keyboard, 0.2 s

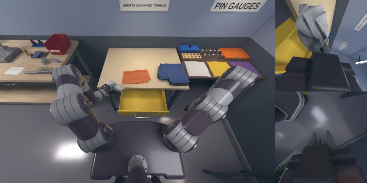R 417 786 253, 0 100 -2, 55 2 83, 35. L -209 657 472, 47 38 80, 21 -92 32, 12. Base. Head 0 58. Camera 1592, 0 85 53, 100 0 0

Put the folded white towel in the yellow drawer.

L> d31 r2 s10 k1 e7 j1 x6
